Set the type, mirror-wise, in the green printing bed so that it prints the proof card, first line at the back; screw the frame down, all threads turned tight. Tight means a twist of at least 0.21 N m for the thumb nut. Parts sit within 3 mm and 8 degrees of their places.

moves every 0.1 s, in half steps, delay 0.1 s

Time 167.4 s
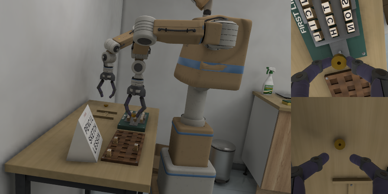C513 R448592623500600500599500486036t500473646i500526647e491492641 L495592541500600500595500469019t500517645i500482645e500493496

R505514501500498500500
R506534506
R507552508501496502500e504550488
R506554506e504556484
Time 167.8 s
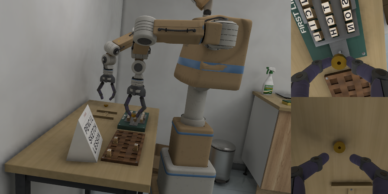C513 R448598624500600500599500488036t500473646i500526647e492497640 L495592541500600500595500469019t500517645i500482645e500493496

R505546501e504546479
R504530500
R503514498
hold
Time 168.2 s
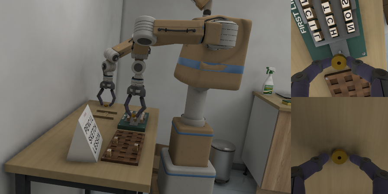C513 R448606624500600500599500488036t500473646i500526647e492504638 L495592541500600500595500469019t500517645i500482645e500493496

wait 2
R504496500500498500500t500505500i500495500
R504496500500496500500
R504496500500494500500t500505500i500495500
R506496499500494500500t500505500i500495500
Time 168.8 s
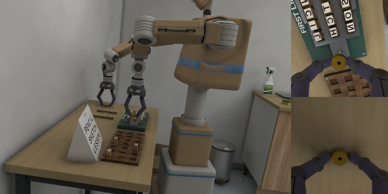C513 R448606624500600500600500490029t500477646i500522647e492504638 L495592541500600500595500469019t500517645i500482645e500493496

R503496498500494500500t500505500i500495500
R503496498500494500500t500506498i500492497
R503496498500494500500t500518492i500473488
R506492499500494500500t500529485i500459475
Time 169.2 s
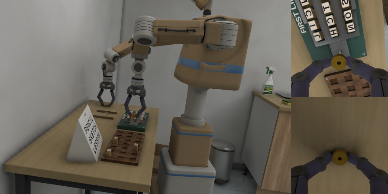C513 R448606624500600500600500495023t500480646i500520647e492504637 L495592541500600500595500469019t500517645i500482645e500493496

R506472499t500529484i500458474
R508448498500494500500t500531483i500456472e500472519
R517428490500476500500i500456472
R533420480500452500500t500531483i500455471
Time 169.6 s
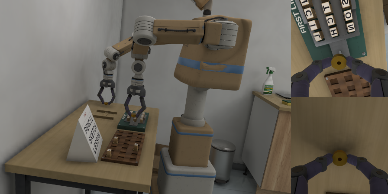C513 R449600624500600500600500500019t500482645i500518645e492498642 L495592541500600500595500469019t500517645i500482645e500493496

R550444470500424500500
R564474464500402500500
R570494461502390499500
R569496459501390497500
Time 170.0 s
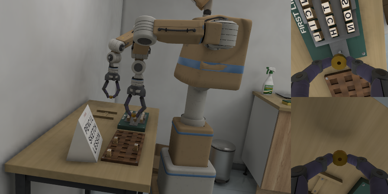C513 R459591618499600500584501554019t500483645i500518645e493488647 L495592541500600500595500469019t500517645i500482645e500493496

R568496457499392498500e500492493
R568496457499390498500e497494495
R571498459500388500500e497494490
R570496458500388500500e495498484
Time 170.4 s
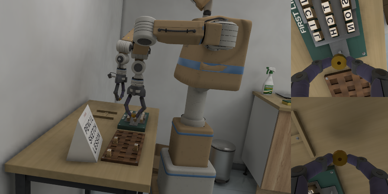C513 R472591609500600500521500598019t500483645i500518645e493486646 L495592541500600500595500469019t500517645i500482645e500493496

R569498459501390497500e494504478
R566496458501392497500e494512478
R568496457500388500500
R567498460500392500500
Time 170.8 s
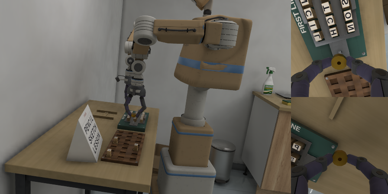C513 R486591601500600500445500584019t500483645i500518645e491487642 L495592541500600500595500469019t500517645i500482645e500493496

R563498462500398500500
R558502465499408498500
R541510475499434498500
R527518484501458497500
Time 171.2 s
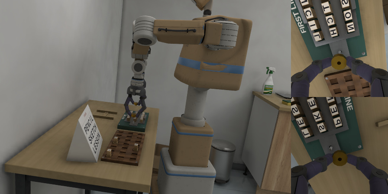C513 R498592594500600500404500529019t500482645i500518645e490487633 L495592541500600500595500469019t500517645i500482645e500493496

R514514492500480500500
R505502497500494500500
hold
hold
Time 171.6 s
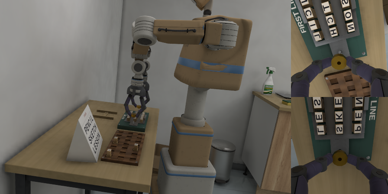C513 R500594593500600500401500516019t500482645i500518645e490489632 L495592541500600500595500469019t500517645i500482645e500493496

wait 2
R502498499
hold
R503498501
R503498501
hold
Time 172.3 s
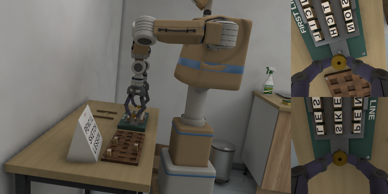C513 R500594593500600500401500517019t500482645i500518645e490489632 L495592541500600500595500469019t500517645i500482645e500493496

hold
R503500501497500502500 L503514498e501522502
R501504502495500503500 L505530497e503540498
R501508502 L507532496
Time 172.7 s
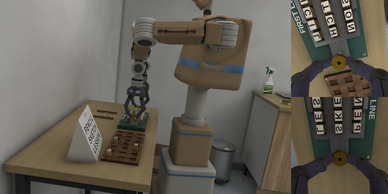C513 R500595593500600498401500517019t500482645i500518645e490489633 L495595541500600500595500469019t500517645i500482645e500497496

R503508501 L505524497
R502510499498500501500 L502516499
R502512499 L502512499501502502500e502520496
R503514501 L502506499500514500500e502520496
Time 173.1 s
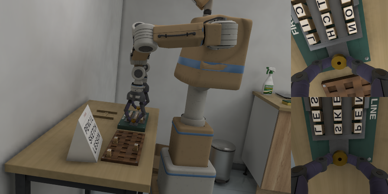C513 R500598593499600497401500517019t500482645i500518645e490492634 L495599541500600500595500469019t500517645i500482645e501501496

R502512499501502502500 L503500498500532500500
R501506497501514502500 L502496499500566500500
R503500498500532500500 L501496497501600502500
R502498499500566500500 L501496497501618502500
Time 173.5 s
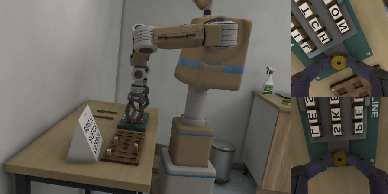C513 R500600593499600497404499527019t500482645i500518645e490494634 L495600541500600500573500431019t500517645i500482645e501500496

R503498498500598500500 L501496497500622500500i500544471
R502498496500616500500e502516496 L501496497500624500500
R502498496500620500500 L501496497500624500500e500492507
R502498496501622502500 L501496497500624500500e501502497
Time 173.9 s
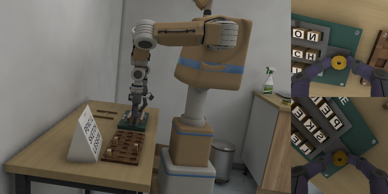C513 R500600593498600499448500585019t500482645i500518645e491497634 L495600541500600500495500400019t500517645i500482645e500496498

R501498497501622502500 L501496497500624500500
R501498497500622500500 L501496497500624500500e501488509
R501498497500622500500 L501496497500624500500e500492504
R501498497500620500500 L501498497500624500500e501500497
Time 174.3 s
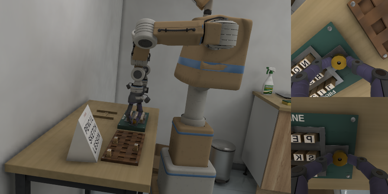C513 R500600593498600501530499595019t500482645i500518645e491501635 L495600541500600500420500440019t500517645i500482645e501495499

R501498497500620500500 L501496497500624500500
R501498497500622500500 L501496497500626500500e501494502
R499498498500622500500 L501496497500624500500e500504500
R499498498502620499500e501500497 L501496497503622501500e497508495
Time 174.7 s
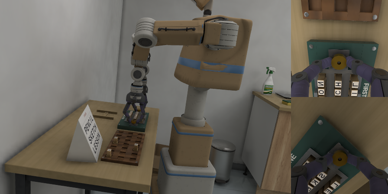C513 R500600593500600502592499540019t500483645i500518645e492505636 L495600541500600499403500523019t500517645i500482645e501495500

R499498498502620499500 L501498497503622501500e499500498
R499498498501622502500 L501496497500624500500e500496504
R500498500501622502500e501500506 L502496499498624501500e500506500
R500498500500620500500 L502498499500622500500e500512493
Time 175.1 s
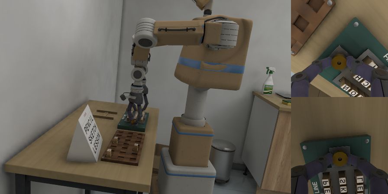C513 R499600593502600502591499458019t500483645i500518646e492505637 L495600541500600499454501589019t500517645i500482645e501495500

R500498500500622500500 L502496499502624499500e500510496
R500498500500620500500 L502496499501624502500e500506496
R500498500500620500500e501498509 L502498499501624502500e501502497
R502498499500620500500 L503496498500622500500e500498500
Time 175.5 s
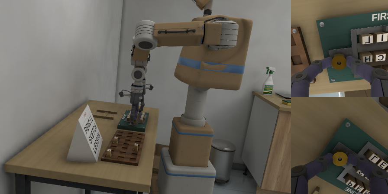C513 R499600593503600500527499404019t500483645i500518646e493506640 L495600541500600500538500592019t500517645i500482645e501497498

R502498499500620500500 L503496498500624500500
R503498501500622500500e505512513 L502498499500626500500
R503498501501620502500e499496503 L502496499500616500500
R502498499501620502500 L502496496500574500500
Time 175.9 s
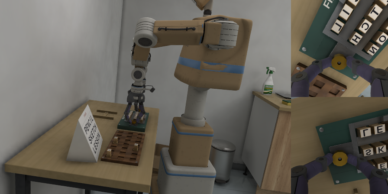C513 R500600593502600498446499416019t500483645i500518646e494507642 L495600541500600500595500532019t500518645i500482645e501493501

R502498499500614500500
R502498499500574500500 L502496499500506500500
R502498499500530500500 Li500543472
hold
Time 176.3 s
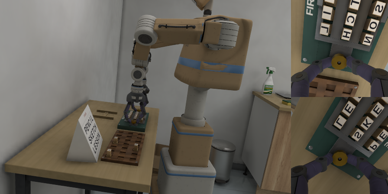C513 R500600593501600497410499456019t500482645i500518645e494509643 L495600541500600500598500518019t500518645i500482645e501492502

hold
R502498499500496500500t500524488i500464480 L502498499500496500500t500477489i500535481
R502498499500492500500t500509497i500486496 L501498497500492500500t500492497i500513495
R502498499500480500500t500499500i500501500e496490498 L501496497501482502500t500501500i500499500
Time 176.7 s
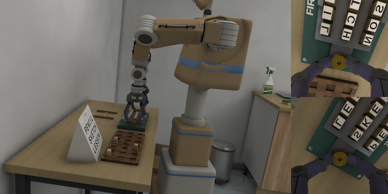C513 R500600593501600497411499455020t500482645i500518646e495509643 L495600541500600500598500521020t500518645i500482645e501492502

R502498499500464500500t500497500i500503500 L502496499501466502500t500503500i500497500
R502498499500432500500t500496500i500504500 L503496498500432500500t500504500i500495500
R502496496500400500500i500503500 L502498499500400500500
R502496496500384500500 L502498499500384500500i500498500
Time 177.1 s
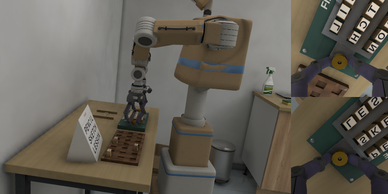C513 R499600593502600498440499420028t500478645i500522646e494507642 L495600541500600500579500562028t500523646i500478645e500495499

R502496496500380500500t500498500i500502500e491478482 L503496498500380500500t500502500i500499500
R502496499500382500500t500498500i500502500 L503496498500380500500t500502500i500499501
R502496496500378500500t500498500 L503496498500378500500t500502500i500498501
R502496496500378500500t500498501e492478479 L502498499500378500500
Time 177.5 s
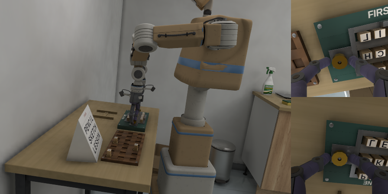C513 R499600593503600500520499402032t500476645i500524646e492503638 L495600541500600500506500600032t500525646i500476646e501501496

R502496496500378500500i500501501 L502498499498378501500
R502496499500380500500 L503498498498380501500i500499500
R503496501500380500500e496478481 L503496498500380500500e502512496
R503496501500382500500 L502496499500380500500
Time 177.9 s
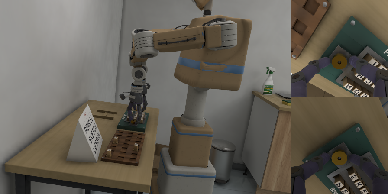C513 R499600593502600502588499452035t500474646i500525647e491498634 L495600540500600500428500569034t500525646i500475646e502506494

R503498498500380500500 L502498499500378500500e499498503
R503498498500380500500 L503500498500378500500e499498503
R502496499500378500500 L502496499500378500500e499498503
R502496499500380500500e500492496 L502496499500380500500e500502500
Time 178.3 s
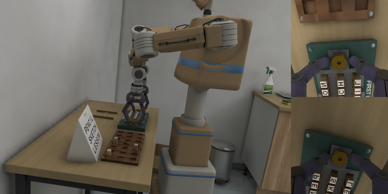C513 R499599593500600503594499534035t500474646i500525647e490494630 L495599540500600500400500491034t500525646i500475646e502506494

R504498500500378500500 L503498501500378500500e500500500
R503498501500380500500e500502507 L503498501500380500500e499500503
R502496499500376500500 L504498500499376498500e500500504
R503498501500378500500e500504512 L503498498499378498500e502502499
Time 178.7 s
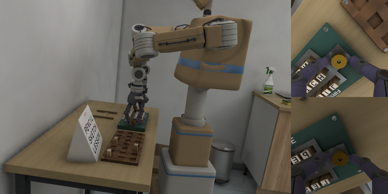C513 R500600593498600502535499594035t500474646i500525647e490494630 L495600541500600500443500418034t500525646i500475646e502506494

R502498499500382500500e502506515 L502496499500380500500e500502500
R503498501500382500500 L502498499500380500500e501504497
R502496499500380500500e502502515 L502496499500378500500e499500498
R502496499500378500500 L503496498500378500500e498496501
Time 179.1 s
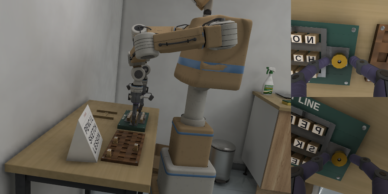C513 R499599593497600500453499588035t500474646i500525647e490494632 L495600541501600500525500403034t500525646i500475646e502507493

R503498501500378500500 L503498498500378500500e499498498
R502498499500378500500 L502498499500378500500e500502500
R503498498499388498500 L502498499500388500500
R502496499500426500500 L502496499500424500500e501506502
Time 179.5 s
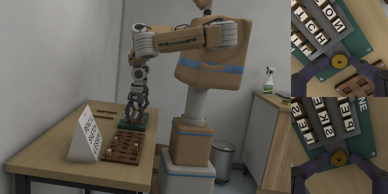C513 R499600593498600498403499524035t500474646i500525647e490491632 L495600541500600501589500454034t500525646i500475646e502508493

R502496499500470500500 L503498498
hold
hold
R504498500500502500500t500506500i500494500 L503496498498502501500t500496500i500505500
R504498500500506500500 L504496500498506501500
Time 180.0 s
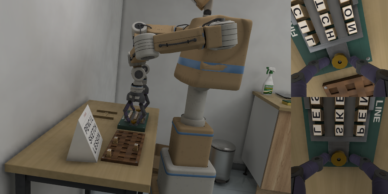C513 R499599593499600497401499511035t500474646i500525647e490491631 L495600541500600500594500466034t500525646i500475646e502507493

R504498500500510500500t500506500i500494500 L504498500500510500500t500496500
R503498501500522500500t500506500i500494500 L502498499500522500500t500496500i500505500
R502498499500556500500t500501500i500497500 L502498499500556500500t500496500i500505500
R502498499500592500500t500513495i500480492 L502498499500594500500t500496500
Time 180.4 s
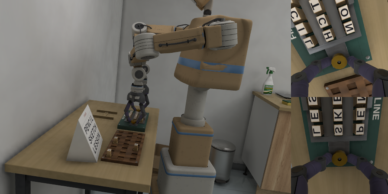C513 R500600593499600498403499523023t500480647i500520648e490492632 L495600541500600500589500454024t500521646i500480647e502506494

R503498498500612500500t500525487i500464479 L503498498502614499500t500494498i500510497
R503498498501616502500t500535479i500453467 L502496499502618499500t500481491i500528486e495468510
R503496498501618502500t500533480i500454468 L502498499500620500500t500470484i500543473
R503496498500618500500t500533481 L502496499501622502500t500468481i500545469
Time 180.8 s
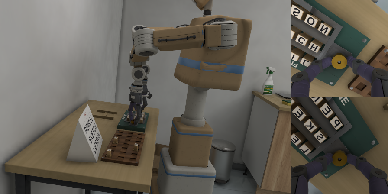C513 R500600593497600499447499585019t500482645i500518646e490496633 L495600541501600500530500405020t500519645i500482646e501501496

R502496499500616500500 L502496499503620501500t500468482i500545470
R502496499500618500500 L502496499500620500500
R502496499500616500500e502512499 L504496500500618500500e501484513
R502496499500618500500 L504496500500620500500e500494504
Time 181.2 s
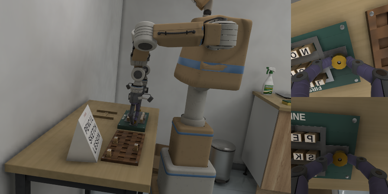C513 R500600593498600501526499597019t500483645i500518646e491500635 L495600541500600500449500414019t500517645i500482646e501496498

R503496498501618502500 L504496500500620500500e501502497
R503496498501618502500 L504496500500620500500e501500502
R503496498500616500500 L504496500500618500500e501500502
R503496498500618500500 L503496498500622500500e500502500
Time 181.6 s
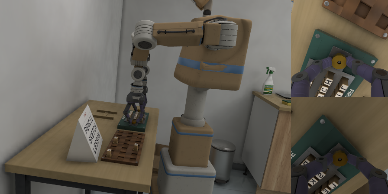C513 R500600593499600503589499546019t500483645i500518646e492503635 L495600541500600500402500481019t500518645i500482646e501496499

R503496498500618500500e502508508 L503496498500622500500e499502498
R503496498500618500500e500498504 L503496498500620500500e500498500
R503496498500618500500 L503496498500620500500e501498502
R503496498500616500500 L503496498500618500500e501496502
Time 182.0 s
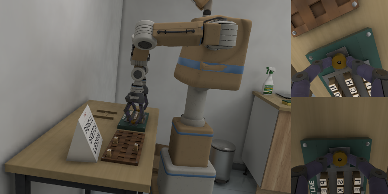C513 R500600593502600502594499466019t500483645i500518646e492505637 L495600541500600499421501561019t500518645i500482646e501496499

R503496498500618500500e501502509 L503496498502620499500e502498499
R503494498500616500500 L503496498502620499500e500500496
R503494498500616500500 L503496498503620501500e499502494
R503496498500618500500 L503496498501620502500e500496500
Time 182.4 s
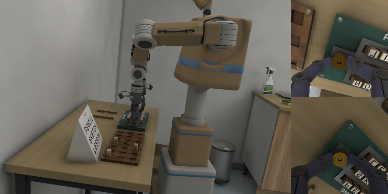C513 R500600593503600500538499407019t500482645i500518646e493506640 L495600541500600500494500600019t500517645i500482646e501496499

R503496498500616500500e501498506 L503496498501618502500e500500500
R502496496500618500500 L503496498500622500500
R502496496500616500500e501500506 L502496496500620500500
R502496496500618500500 L501496497500612500500
